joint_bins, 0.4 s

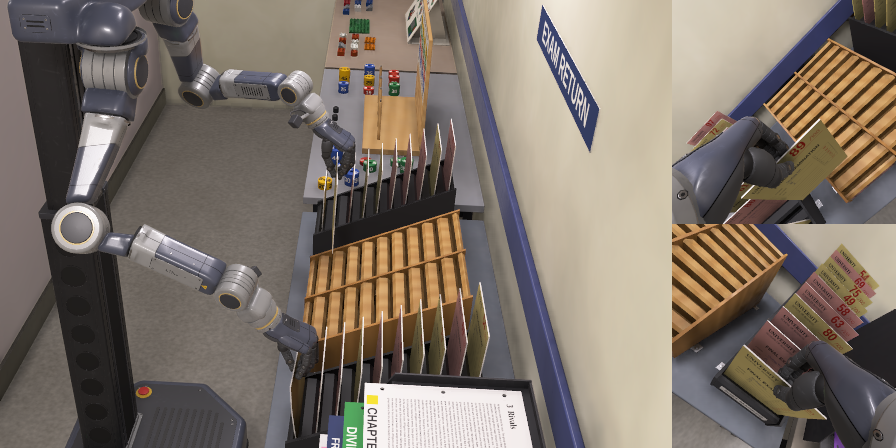R joints 96 36 -103 72 53 -32 -23, 439 -380 898, 0 0 -100, 99 11 0, 0, tips 16 39 124, 22 52 126, 4 51 125, -13 48 122, -27 49 110. L joints 67 29 -89 99 18 -63 18, 488 179 1037, 0 0 -100, -98 17 0, 0, tips 16 -39 124, 21 -53 125, 4 -50 126, -12 -47 122, -27 -50 110. Torso joints 824. Base. Camera 546 -1626 2014, -3 85 -53, 100 5 3

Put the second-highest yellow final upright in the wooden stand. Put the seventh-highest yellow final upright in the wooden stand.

128 128 128 128 128 128 128 0 128 128 128 128 128 128 128 128 128 128 128 128 128 128 128 45 124 151 116 87 111 186 0 128 128 128 128 128 128 128 128 128 128 128 128 128 128 128 128 128 128 128
